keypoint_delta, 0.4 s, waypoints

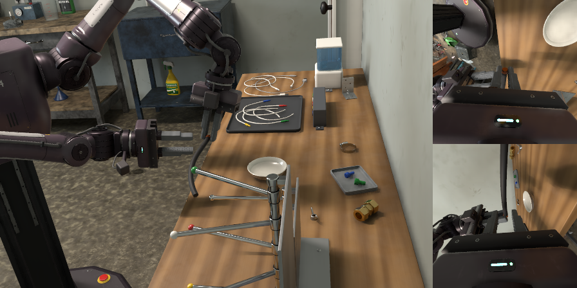R -122 471 964, 99 13 3, -13 98 12, 30. L -71 466 992, -29 95 -13, 91 23 -34, 13. Camera 612, -5 44 89, 99 11 0

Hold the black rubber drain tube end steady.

R517503499499499504499499505 L500500500488497504511503496
